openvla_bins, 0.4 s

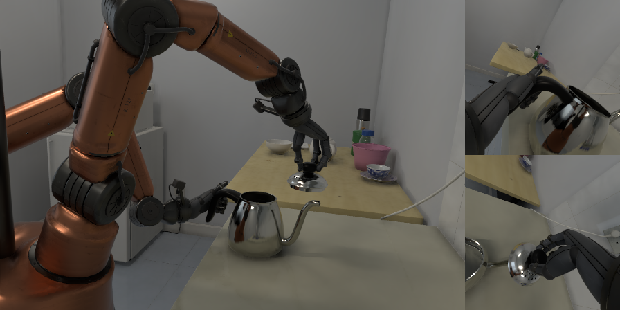R 168 23 843, -6 98 21, 89 -5 46, 27, tips 10 19 104, 19 58 105, 4 61 105, -11 53 102. L 0 132 959, 97 21 -10, -16 27 -95, 0, tips 55 -80 67, 19 -43 66, 4 -44 64, -10 -43 63. Camera 419, 5 -98 -21

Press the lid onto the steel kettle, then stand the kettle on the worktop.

76 129 159 128 123 127 40 128 128 128 128 128 128 128 128 128 128 128 128 128 128 128 128 128 128 0 128 128 128 128 128 128 127 128 127 128 128 128
